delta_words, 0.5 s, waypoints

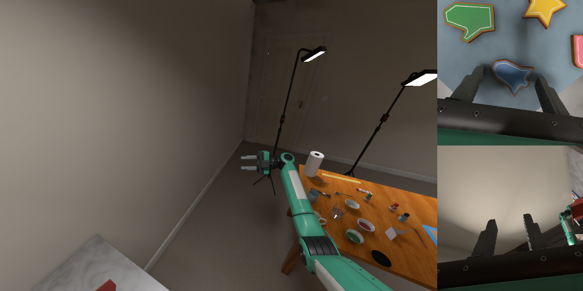R 124 449 568, -100 1 -4, 2 90 -43, 40. L -820 853 -157, -25 97 -7, -23 1 97, 78. Base. Camera 1752, 0 52 85, 100 0 0

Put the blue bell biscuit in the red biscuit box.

R right 1 tipaway 0 L right 1 down 6 tipaway 0 B500500500
